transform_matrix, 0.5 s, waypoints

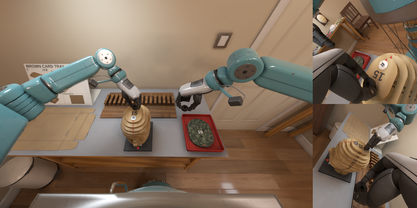R 398 -116 293, 0 0 -100, 35 94 0, 11, tips 15 28 124, 15 64 125, 6 45 63. L 445 104 243, 0 0 -100, 46 89 0, 11, tips 16 -29 124, 15 -64 125, 7 -45 63. Base. Head 0 49. Camera 127 0 622, 66 0 -75, 0 -100 0
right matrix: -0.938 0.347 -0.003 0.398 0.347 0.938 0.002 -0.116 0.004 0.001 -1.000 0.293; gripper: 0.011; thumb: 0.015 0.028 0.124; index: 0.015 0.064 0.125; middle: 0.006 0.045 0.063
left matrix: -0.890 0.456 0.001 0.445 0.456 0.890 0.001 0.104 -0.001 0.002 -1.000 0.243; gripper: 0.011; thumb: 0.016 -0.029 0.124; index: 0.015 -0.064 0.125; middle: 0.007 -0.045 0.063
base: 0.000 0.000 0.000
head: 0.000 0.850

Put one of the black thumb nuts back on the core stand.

right matrix: -0.938 0.347 -0.003 0.398 0.347 0.938 0.002 -0.117 0.004 0.001 -1.000 0.293; gripper: 0.000; thumb: 0.016 0.044 0.119; index: 0.017 0.049 0.120
left matrix: -0.889 0.457 0.001 0.445 0.457 0.889 0.001 0.104 0.000 0.002 -1.000 0.243; gripper: 0.016; thumb: 0.016 -0.025 0.124; index: 0.015 -0.068 0.125; middle: 0.007 -0.044 0.063
